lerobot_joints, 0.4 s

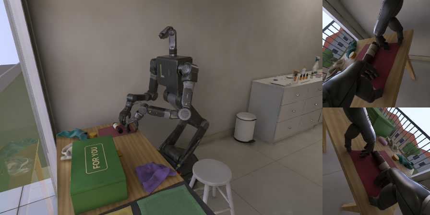R joints 0 16 -18 111 15 -67 -1, 396 -138 718, 1 0 -100, 91 41 0, 36, tips 15 22 124, 21 72 125, 4 72 125, -12 73 122, -27 75 109. L joints 21 17 -44 98 26 -62 -1, 418 14 717, 0 0 -100, -70 71 0, 34, tips 15 -23 124, 21 -72 125, 4 -72 125, -12 -73 122, -28 -75 109. Torso joints 298. Base. Camera 1001 1274 1419, -53 -77 -35, -82 57 -1
{"right_j1.pos": 0.3, "right_j2.pos": 15.9, "right_j3.pos": -18.5, "right_j4.pos": 111.1, "right_j5.pos": 15.3, "right_j6.pos": -66.6, "right_j7.pos": -1.1, "right_grip.pos": 37, "right_thumb_x.pos": 15.0, "right_thumb_y.pos": 21.6, "right_thumb_z.pos": 124.4, "right_index_x.pos": 21.1, "right_index_y.pos": 72.3, "right_index_z.pos": 125.5, "right_middle_x.pos": 4.2, "right_middle_y.pos": 71.9, "right_middle_z.pos": 125.3, "right_ring_x.pos": -12.2, "right_ring_y.pos": 72.9, "right_ring_z.pos": 121.6, "right_little_x.pos": -27.1, "right_little_y.pos": 75.2, "right_little_z.pos": 109.2, "left_j1.pos": 20.5, "left_j2.pos": 17.0, "left_j3.pos": -43.6, "left_j4.pos": 97.9, "left_j5.pos": 25.8, "left_j6.pos": -62.0, "left_j7.pos": -1.1, "left_grip.pos": 35, "left_thumb_x.pos": 15.2, "left_thumb_y.pos": -22.9, "left_thumb_z.pos": 123.8, "left_index_x.pos": 21.0, "left_index_y.pos": -71.5, "left_index_z.pos": 125.0, "left_middle_x.pos": 4.2, "left_middle_y.pos": -71.9, "left_middle_z.pos": 125.1, "left_ring_x.pos": -12.3, "left_ring_y.pos": -73.0, "left_ring_z.pos": 121.6, "left_little_x.pos": -27.9, "left_little_y.pos": -75.4, "left_little_z.pos": 109.4, "t1.pos": 297.6, "forward.pos": 0.0, "left.pos": 0.0, "turn_left.pos": 0.0}

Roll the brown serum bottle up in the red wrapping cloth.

{"right_j1.pos": 0.2, "right_j2.pos": 15.9, "right_j3.pos": -18.5, "right_j4.pos": 110.5, "right_j5.pos": 15.2, "right_j6.pos": -66.0, "right_j7.pos": -1.3, "right_grip.pos": 37, "right_thumb_x.pos": 15.0, "right_thumb_y.pos": 22.5, "right_thumb_z.pos": 124.4, "right_index_x.pos": 21.1, "right_index_y.pos": 70.9, "right_index_z.pos": 125.5, "right_middle_x.pos": 4.2, "right_middle_y.pos": 70.5, "right_middle_z.pos": 125.3, "right_ring_x.pos": -12.2, "right_ring_y.pos": 71.4, "right_ring_z.pos": 121.7, "right_little_x.pos": -27.1, "right_little_y.pos": 74.1, "right_little_z.pos": 109.2, "left_j1.pos": 20.4, "left_j2.pos": 17.0, "left_j3.pos": -43.7, "left_j4.pos": 97.3, "left_j5.pos": 25.9, "left_j6.pos": -61.5, "left_j7.pos": -1.3, "left_grip.pos": 39, "left_thumb_x.pos": 15.0, "left_thumb_y.pos": -22.1, "left_thumb_z.pos": 124.4, "left_index_x.pos": 21.6, "left_index_y.pos": -72.2, "left_index_z.pos": 125.0, "left_middle_x.pos": 4.2, "left_middle_y.pos": -71.5, "left_middle_z.pos": 125.2, "left_ring_x.pos": -12.3, "left_ring_y.pos": -71.4, "left_ring_z.pos": 121.6, "left_little_x.pos": -27.9, "left_little_y.pos": -74.3, "left_little_z.pos": 109.4, "t1.pos": 297.4, "forward.pos": 0.0, "left.pos": 0.0, "turn_left.pos": 0.0}
